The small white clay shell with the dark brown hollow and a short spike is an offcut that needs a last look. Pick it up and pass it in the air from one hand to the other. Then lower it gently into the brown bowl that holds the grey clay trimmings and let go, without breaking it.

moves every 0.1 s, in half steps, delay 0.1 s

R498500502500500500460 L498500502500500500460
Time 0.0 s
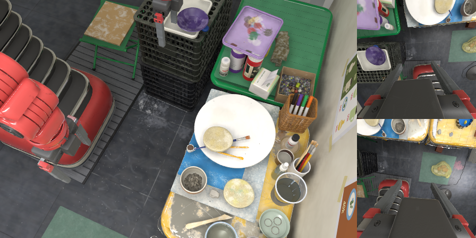C564 R442665301500600500464500407080e397600321 L489676401500600500464500407080e448604428

R506496504500500496460 L501498492500500496460
R521486506501502490460 L504494474497498492460e501504490
R547470510502504480460 L508486445495496482473
R573452512502506470473 L511476415490494475500
R595438514503506460500 L515470390489494467500
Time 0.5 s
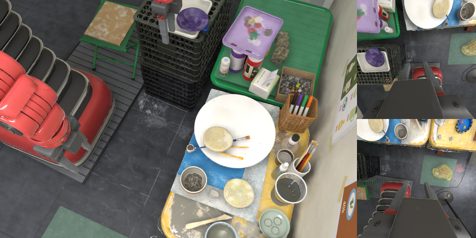C564 R446662302506600501463503407036e396599321 L490675396505600499465501406035e447605427

R608428516502506454500 L516468376487494465500
R612424517504508452500 L518466370487492461500
R612422517504508452500 L518464370487492461500
R614420517504508450500 L518462370487492461500
R612420517504508450500 L518460370487492461500
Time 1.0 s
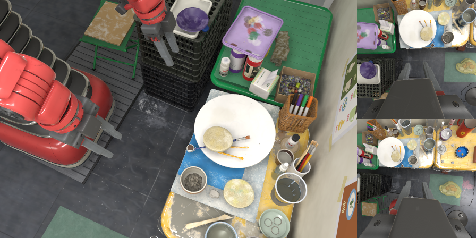C564 R465650304532595502462515409030e397596320 L494669374527596493470501405035e441605415

R612420517504508450500 L518460370487492459500
R610420517504508452500 L518460370487492459500
R598428516502506456500 L515466386489494465500
R577442514501506464500 L511470407490496471500
R553460510500504474500 L505480439494498478500
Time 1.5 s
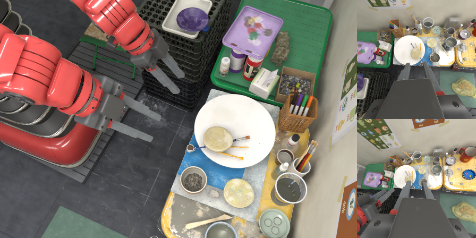C564 R487635307560580502464530412030e400596320 L498661348551585488475500403035e430604395

R529478508
hold
hold
L498500502
hold
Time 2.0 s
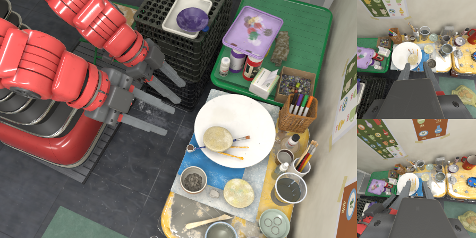C564 R494630308569573501466534412030e401597321 L499659340559580486476500403035e425602388

hold
hold
hold
R498500504 L498502506
hold
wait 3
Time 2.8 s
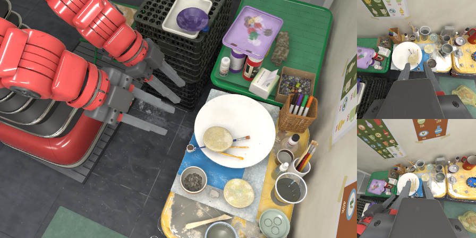C564 R493630308569573501466534412030e401597322 L499659341559580486476501403035e425603388

R498502502
R498506502e506504498 L498504502e497492490
R498514502e506512498 L498512502e497500490
R498522502e506520498 L498522502e497512490
R498534504e506530498 L498534502e499528492
R500544504e506540498 L498546502e499540492
R500554504e504548500 L498556502e500548494
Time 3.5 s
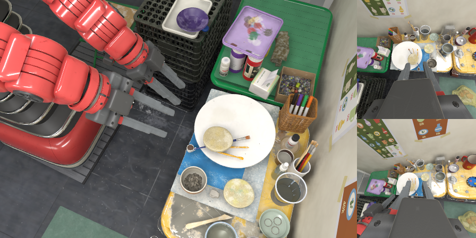C564 R493633308569573501466534412030e401601321 L499662341559580486476500403035e425605388

R500564502e504554500 L498564502e499552492
R498564502e502554500 L500564504e501552492
R498564502e504554500 L498564502e499552492
R498560502e504552500 L498560502e500552496
R498558502e504552500 L498558502e502552494
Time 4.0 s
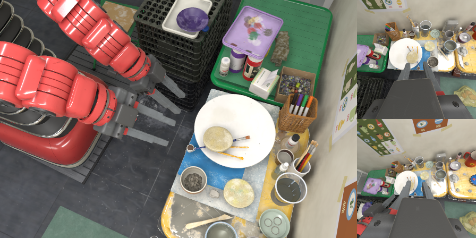C564 R493644308569573501466534412030e401612322 L499672341559580486476500403035e425616388

R498556502e506552500 L500558502e502550496
R498554502e506550500 L500556504e502546494
R498552502e506548500 L498554502e500546496
R498552504e506548500 L498552502e502546496
R500548504e506544500 L498548502e500542494
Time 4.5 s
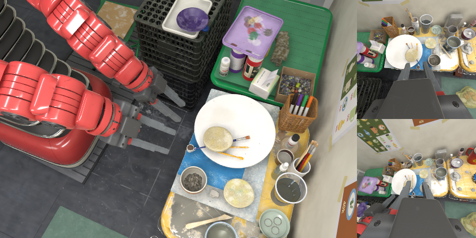C564 R493655308569573501466534412030e401623322 L499684341559580486476501403035e425627387

R500550502e506546498 L500548502e500542494
R500554502e504548500 L498554502e500546494
R498552502e504548498 L498552502e500548498
R498556502e504548498 L498556502e500550496
R498554502e504550498 L500554502e502548496
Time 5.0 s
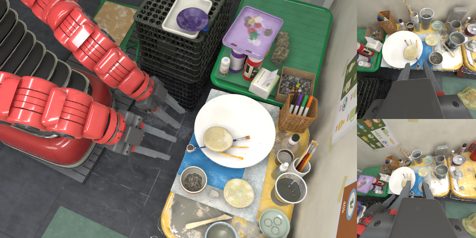C564 R493666308569573501466534412030e401633322 L499695341559580486476500403035e425637387

R498552502e504546500 L500552502e502544496
R500546502e504542498 L500546502e502542494
R500550502e504544498 L498550502e500544494
R500550502e504546498 L498552502e500546494
R498552502e504546498 L498552502e500546496
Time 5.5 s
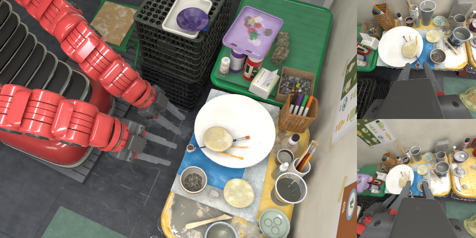C564 R493676308569572501466534412030e401644322 L499705341559580486476500403035e425647387

R498552502e504546498 L498554502e500548496
R498554502e504548498 L498554502e500548496
R500554502e504548500 L498556502e500548494
R500554502e504548498 L500552502e502548496
R500550502e504546498 L500550502e502546496
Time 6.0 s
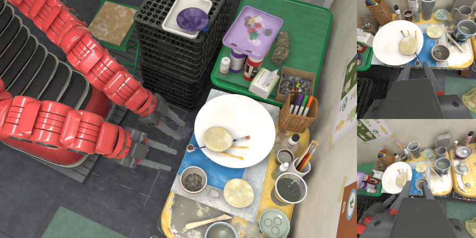C564 R493687308569573501466534412030e401654322 L498716341559580486476500403035e425658387

R498548502e504544498 L500548502e502544498
R498548502e504542498 L498548502e500542496
R498548502e504542498 L498548502e500544498
R500550502e504544498 L498550502e500546496
R500548502e504544498 L500548502e502546496
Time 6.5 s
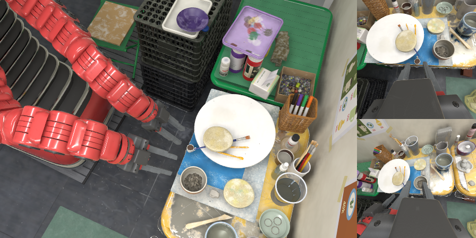C564 R493697308569573501466534412030e401664322 L499725341559580486476500403035e425668387

R500542502e506540498 L500542502e502542496
R498532502e504532496 L500532502e504534498
R498520502e504520498 L498522502e502522498
Re504506498
Re504498500 L498506500e500498494
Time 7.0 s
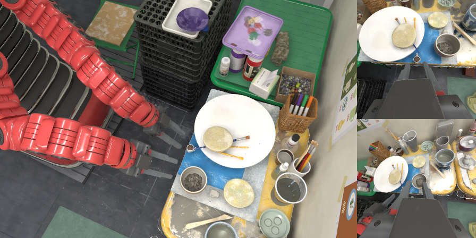C564 R493704308569573501466534412030e401672321 L499733341559580486476501403035e425676388

hold
hold
hold
R500500502
hold
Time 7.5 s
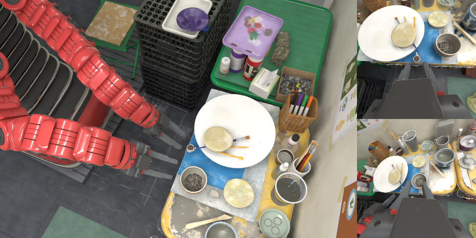C564 R493705308569573501466534412030e401672321 L499734341559580486476500403035e425677388

L502506502
L508516499
L520530498498498500500
L530548496
L533552491
L533552489
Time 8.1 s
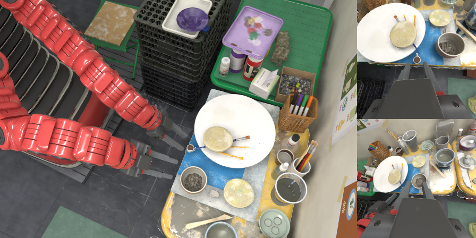C564 R493705309569573501466534412030e401672322 L501737340559580486477500403035e425675384

L529540488498502500497
L521528492
L514514495
L506510500
hold
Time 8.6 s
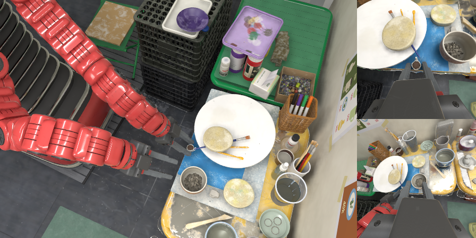C564 R493705308569573501466534412030e401672321 L507745339558580486477500403032e431673379

hold
L500500502500500500497
L500500502500500500496
L500500502500500500497
hold
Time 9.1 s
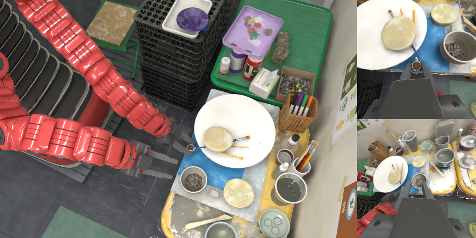C564 R493705308569573501466534412030e401672322 L507746338558580486477500403028e432673379

L498500500500500500497
hold
hold
L500502502
hold
hold
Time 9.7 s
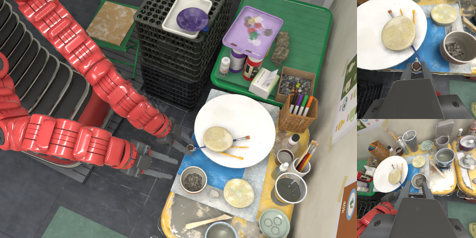C564 R493705308569573501466534412030e401672322 L507746338558580486477500403026e432673379

hold
L498500494498504502500
R498500502 L497498486498506504500
L496496472493508507500
L497492460487510509500
L501488458479504510500
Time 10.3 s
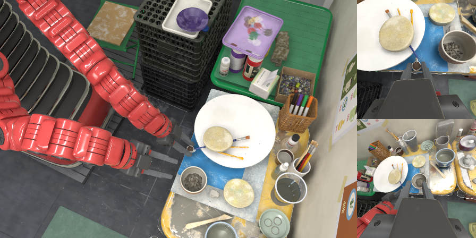C564 R493705309569573501466534412030e401672322 L507746337556581484474498403026e434671379

L501488460477500510500
L501484464473492510500
L504478470473488514500
L502466480471484518500
L503456490474482522500
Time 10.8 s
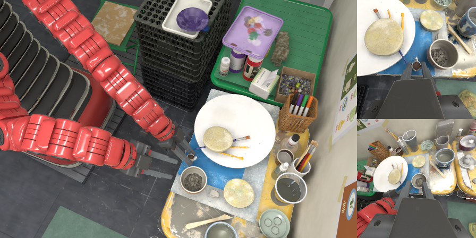C564 R493705308569573501466534412030e401672321 L507743329551581472476482405026e439666378

L504446498474478526500
L502438502474478530500
L504442502472478532500
L504454502473478534500
L504464504471476536500
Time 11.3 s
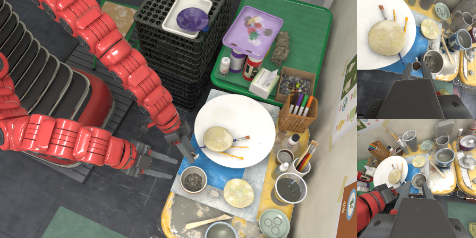C564 R493705309569573501466534412030e401672321 L508733327542583463495462408026e448649380

L504468502469476539500
L504468500467476537500
L504466498467476537500
L502468496469478537500
L502468498469478537500
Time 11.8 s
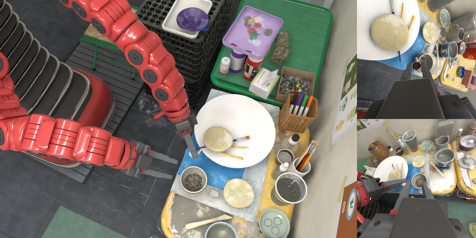C564 R493705308569573501466534412030e401672321 L509727327530583453518447417026e457643387

R501500508 L504468500467476537500
R505500516 L502468500467476537500
R513502537 L504468500467476537500
R523502558 L504468498469478537500
R530502576 L502472502472480532500
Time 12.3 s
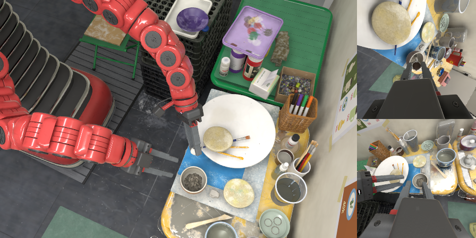C564 R494705310569573501466534412030e401673322 L509720326517577438548439437026e462643394

R533502582 L504476502478484526500
R530502574502500500500 L500486502485490517500
R523500558
R513500539 L500498502
hold
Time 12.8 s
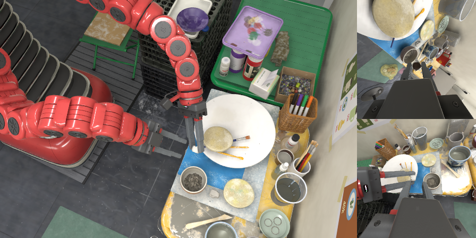C564 R500705324569573501466534412030e406674329 L510716326512570430564440451026e464646399

hold
hold
hold
R508508501
R518518503
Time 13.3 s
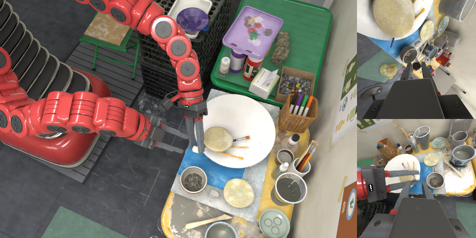C564 R501705327569573502466534413030e407674331 L510716326512570429564440452026e465646399

R530532504
R541544505498500500497
R543550505
R541546507
R529536506
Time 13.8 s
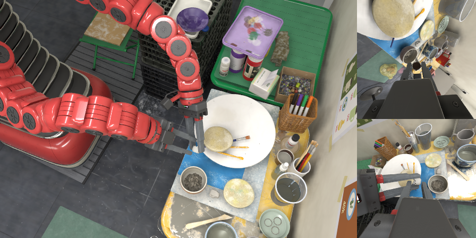C564 R508712327569573502466534412027e412676335 L510716326512570429564440452026e465646399

R518524505
R510514503
hold
R502502502
R500500502500500498497
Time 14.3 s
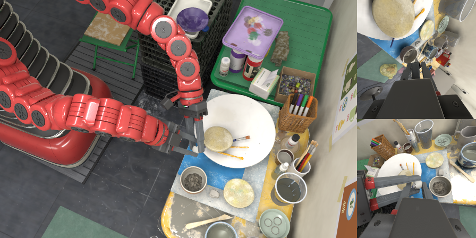C564 R511716328569573501466534412027e416678338 L510716326512570429564440452026e465646399

R500500500500500498496
hold
R500498502500500500497
hold
R500498504500500500497
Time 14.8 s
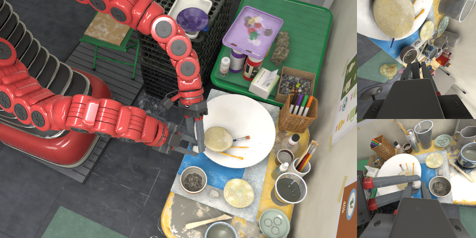C564 R511716327569572501466534412021e416678338 L511716326512570429564440452026e465646399

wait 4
L496502500498500500511
hold
hold
hold
R498502500 L499494510
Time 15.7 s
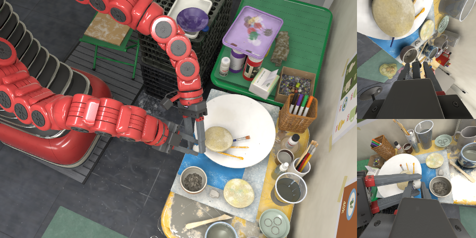C564 R511716328569572501466534412021e416678338 L510716326512569429564440452037e464646399

R498502498 L498482522
R499508486494500506500 L495462541
R500516470487498513500 L491440561e505402536
R498524450480498522500 L485430569500500500519e498400546
R496534430472500528500 L479432562e486418545
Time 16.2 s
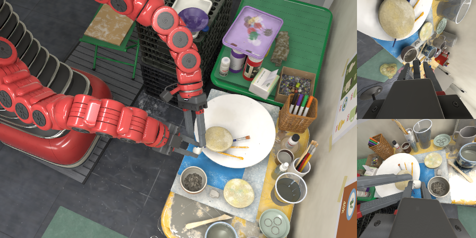C564 R511717326567574500465531412021e418677338 L511711331513569429564439453037e465637401

R492546424470500532500 L480450546e476456530
R492552430470500532500 L484472529e477484514
R490556449474500530500 Le482500501
R492552473480498524500 L497498510
R493538491485498515500
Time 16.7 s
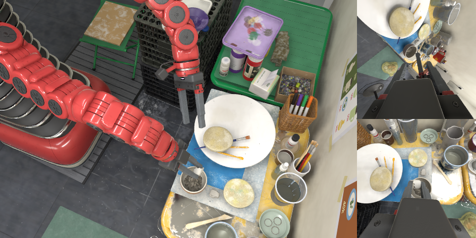C564 R511725311552584487462509408021e430668344 L508702340512569429564440453056e462628408

hold
R498510500
hold
hold
hold
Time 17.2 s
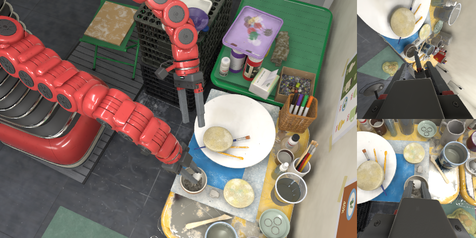C564 R510730310547586482463501407021e434666347 L508702340512569429564440452056e461628407

R496510500
R496522498500502502500
R494540496
R496550498
R496554500498502500500
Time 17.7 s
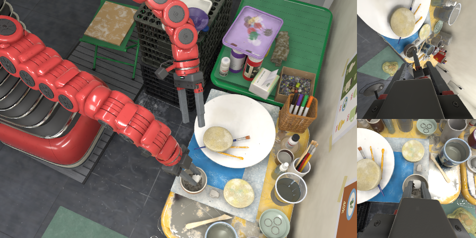C564 R510734309546587481462500408021e435666346 L508702340512569429564440452056e461628407

R498548502
R500534500
R500522500
R498514502
hold
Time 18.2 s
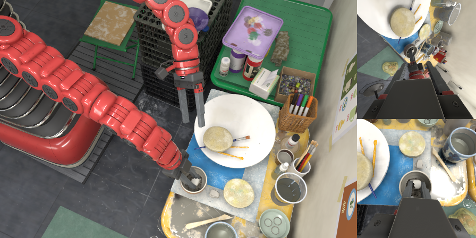C564 R509742309545587481461500408021e437668346 L508702340512569429564440452056e461628407

hold
hold
hold
hold
hold
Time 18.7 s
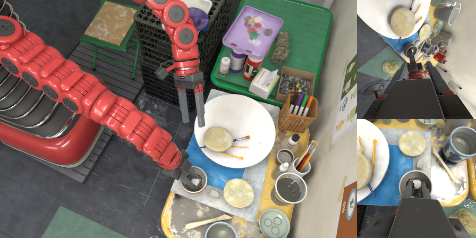C564 R509743309546587480461500408021e437668346 L508702340512569429564440452056e461628407

R500498500
hold
hold
hold
hold
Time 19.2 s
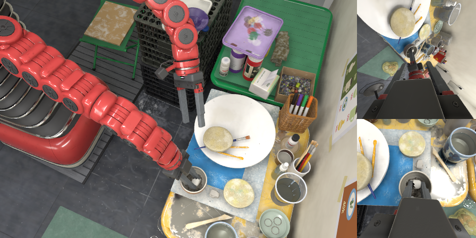C564 R510742309546587480461500408021e437668346 L508702340512569429564440452056e461628407

hold
hold
R498500502500498500509
R498498502
R496492502
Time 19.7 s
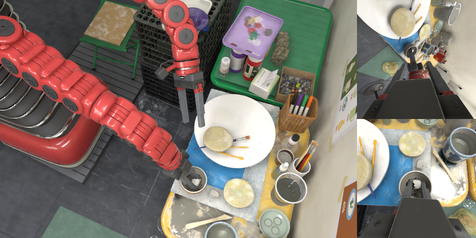C564 R510742309546587481462500408021e437668346 L508702340512569429564440452056e461628407

R496480502
R494464504500500498500
R491450507e484492505
R489430507
R485416507500500500525
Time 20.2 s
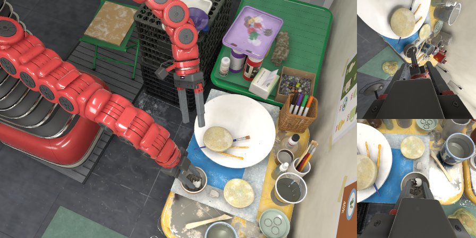C564 R509736309547586481462500408030e434669347 L508702340512569429564440452056e461628407

R483400509
R477398512
R479410512
R483428509
R488456505
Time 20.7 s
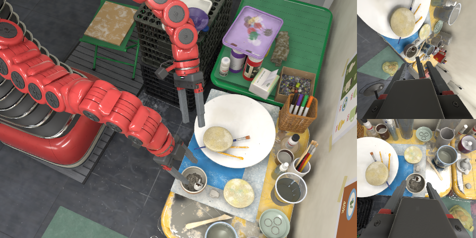C564 R505718311547586481462500408055e428666345 L508702340512569429564440452056e461628407

hold
R496492502
hold
hold
hold
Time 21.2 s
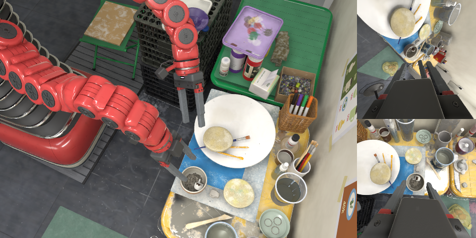C564 R504714311547586481462500408055e427663344 L508702340512569429564440452056e461628408

hold
hold
hold
hold
hold
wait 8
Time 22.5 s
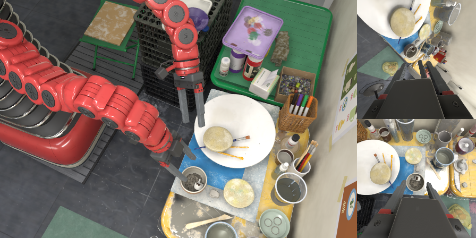C564 R504714311546586481462500408055e427663344 L508702340512569429564440452056e461628408

hold
hold
hold
hold
hold
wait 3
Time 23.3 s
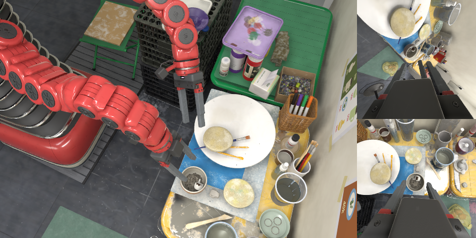C564 R504714311546586481462500408055e427663344 L508702340512569429564440452056e461628408

hold
hold
hold
hold
hold
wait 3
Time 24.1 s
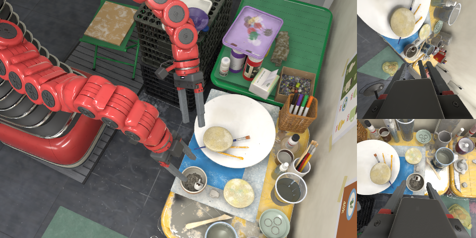C564 R504714311546586481462500408055e427663344 L508702340512569429564440452056e461628408

hold
hold
hold
hold
hold
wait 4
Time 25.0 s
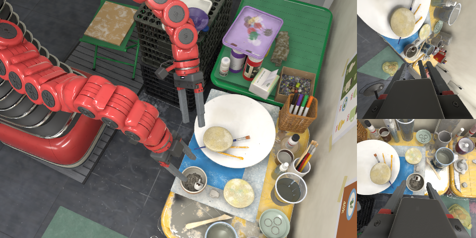C564 R504714311546586481462500408055e427663344 L508702340512569429564440452056e461628408

done
